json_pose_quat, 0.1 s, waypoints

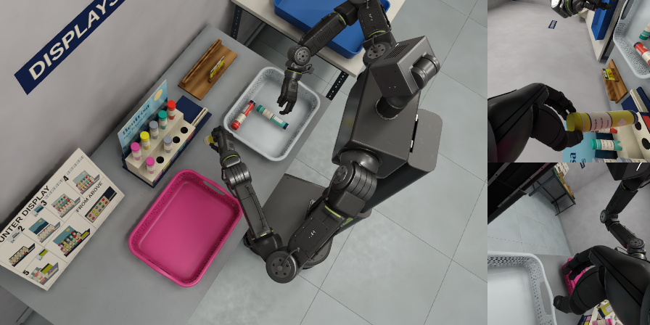R 302 -143 224, 21 31 -93, -38 90 21, 34, tips 12 16 104, 20 62 105, 5 63 105, -8 34 55, -18 33 50. L 491 117 316, 69 -22 -69, -3 94 -33, 25, tips 13 -20 104, 20 -57 105, 5 -57 105, -9 -35 47, -18 -35 43. Base. Camera 390 704 1641, -1 -38 -93, -94 -31 14
{"right": {"position": [0.302, -0.143, 0.224], "rotation": [0.133, -0.177, 0.966, 0.135], "gripper": 0.034, "thumb": [0.012, 0.016, 0.104], "index": [0.020, 0.062, 0.105], "middle": [0.005, 0.063, 0.105], "ring": [-0.008, 0.034, 0.055], "little": [-0.018, 0.033, 0.050]}, "left": {"position": [0.491, 0.117, 0.316], "rotation": [0.364, -0.078, 0.916, -0.149], "gripper": 0.025, "thumb": [0.013, -0.020, 0.104], "index": [0.020, -0.057, 0.105], "middle": [0.005, -0.057, 0.105], "ring": [-0.009, -0.035, 0.047], "little": [-0.018, -0.035, 0.043]}, "base": [0.000, 0.000, 0.000]}

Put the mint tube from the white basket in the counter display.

{"right": {"position": [0.299, -0.166, 0.176], "rotation": [0.078, -0.031, 0.994, 0.071], "gripper": 0.033, "thumb": [0.012, 0.017, 0.104]}, "left": {"position": [0.546, 0.144, 0.284], "rotation": [0.359, -0.262, 0.893, -0.076], "gripper": 0.010, "thumb": [0.015, -0.039, 0.098], "index": [0.019, -0.047, 0.102], "middle": [0.005, -0.047, 0.101], "ring": [-0.009, -0.036, 0.047], "little": [-0.018, -0.034, 0.043]}, "base": [0.000, 0.000, -0.001]}
